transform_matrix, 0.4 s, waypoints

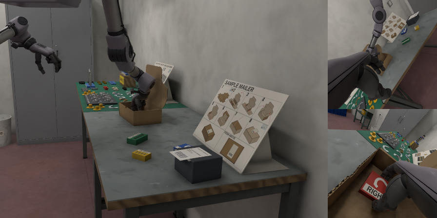R 556 -200 24, 1 0 -100, 80 60 0, 65, tips 15 7 124, 24 87 126, 5 87 125, -12 43 56, -28 40 51. L 316 173 270, 20 -14 -97, -16 97 -18, 52, tips 15 -13 124, 24 -80 126, 5 -81 125, -11 -40 67, -27 -37 59. Base. Camera -971 -627 420, 96 17 -23, 18 -98 3
right matrix: -0.605 0.796 0.005 0.556 0.796 0.605 0.000 -0.200 -0.003 0.004 -1.000 0.024; gripper: 0.065; thumb: 0.015 0.007 0.124; index: 0.024 0.087 0.126; middle: 0.005 0.087 0.125; ring: -0.012 0.043 0.056; little: -0.028 0.040 0.051
left matrix: -0.968 -0.155 0.196 0.316 -0.185 0.972 -0.145 0.173 -0.168 -0.177 -0.970 0.270; gripper: 0.052; thumb: 0.015 -0.013 0.124; index: 0.024 -0.080 0.126; middle: 0.005 -0.081 0.125; ring: -0.011 -0.040 0.067; little: -0.027 -0.037 0.059
base: 0.000 0.000 0.000

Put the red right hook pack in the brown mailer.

right matrix: -0.593 0.805 0.003 0.555 0.805 0.593 -0.004 -0.200 -0.005 0.000 -1.000 0.024; gripper: 0.077; thumb: 0.015 -0.001 0.124; index: 0.025 0.094 0.126; middle: 0.005 0.094 0.126; ring: -0.012 0.042 0.059; little: -0.028 0.039 0.053
left index: 0.024 -0.081 0.126; little: -0.027 -0.038 0.059
